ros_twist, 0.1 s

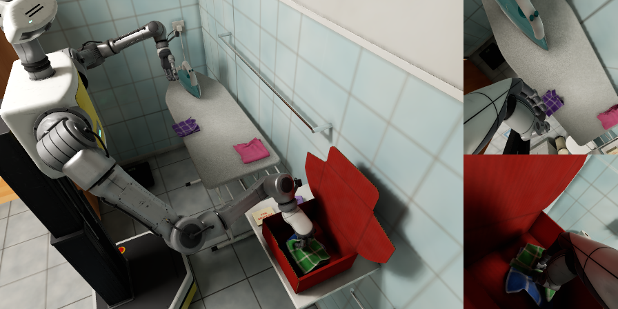R 668 -473 50, 1 -6 -100, 21 -98 6, 0, tips 16 37 135, 26 52 135, 7 53 136, -12 51 131. L 503 483 261, 0 -93 -38, 1 -38 93, 22, tips 15 -31 134, 25 -69 136, 7 -70 135, -11 -70 131. Base. Camera 283 -881 999, 24 67 -70, 92 -39 -6

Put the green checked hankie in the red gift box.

right_twist: {linear: {x: 0.000, y: 0.000, z: 0.000}, angular: {x: -0.15, y: -0.02, z: 0.14}}
right_gripper: {position: 0.000}
right_thumb: {thumb_x: 0.000, thumb_y: 0.000, thumb_z: 0.000}
right_index: {index_x: 0.000, index_y: 0.000, index_z: 0.000}
right_middle: {middle_x: 0.000, middle_y: 0.000, middle_z: 0.000}
right_ring: {ring_x: 0.000, ring_y: 0.000, ring_z: 0.000}
left_twist: {linear: {x: 0.000, y: 0.000, z: 0.000}, angular: {x: 0.00, y: 0.00, z: 0.00}}
left_gripper: {position: 0.022}
left_thumb: {thumb_x: 0.000, thumb_y: 0.000, thumb_z: 0.000}
left_index: {index_x: 0.000, index_y: 0.000, index_z: 0.000}
left_middle: {middle_x: 0.000, middle_y: 0.000, middle_z: 0.000}
left_ring: {ring_x: 0.000, ring_y: 0.000, ring_z: 0.000}
cmd_vel: {linear: {x: 0.000, y: 0.000}, angular: {z: 0.00}}
